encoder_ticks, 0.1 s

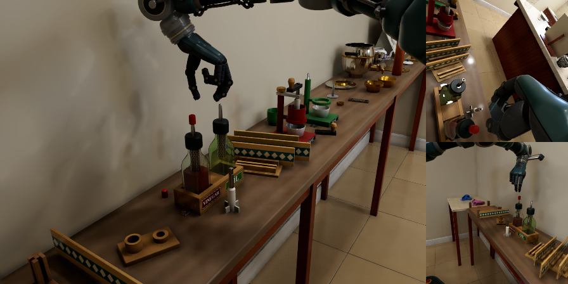R joints 123 64 -134 67 -78 115 -18, 435 -528 288, 7 8 -99, -97 -21 -8, 30, tips 15 24 124, 23 69 125, 6 69 125, -10 40 66, -21 39 60. Torso joints 710. Base. Camera 320 278 533, 12 -90 -41, -99 -11 -4
3452,2780,519,2816,1164,3356,1847,30,15,24,124,23,69,125,6,69,125,-10,40,66,-21,39,60,710,0,0,2048

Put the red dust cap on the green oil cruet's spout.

3452,2760,510,2856,1073,3319,1661,30,15,24,124,23,69,125,6,70,126,-10,41,66,-21,39,60,711,0,0,2048
